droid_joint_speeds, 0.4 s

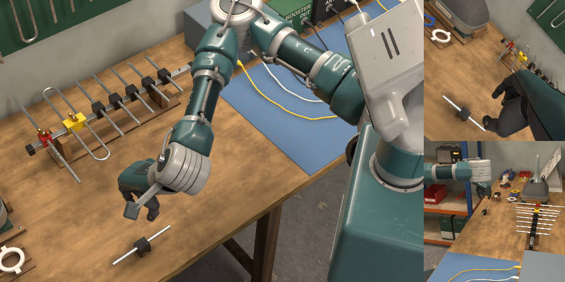R joints 94 30 -104 123 53 -96 119, 472 -33 125, 1 0 -100, 92 -40 1, 22, tips 15 21 124, 15 72 125, 6 43 74, -10 40 66, -21 39 60. Torso joints 615. Base. Camera 145 559 1086, 19 -63 -76, -96 -30 0

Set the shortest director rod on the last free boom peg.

[-0.25, -0.28, -0.12, -0.26, -0.07, -0.13, 0.46, 0.77, 0.000, 0.000, 0.000, 0.000, 0.000, 0.000, 0.000, 0.000, 0.000, 0.000, 0.000, 0.000, 0.000, 0.000, 0.000, -0.002, 0.000, 0.000, 0.000]
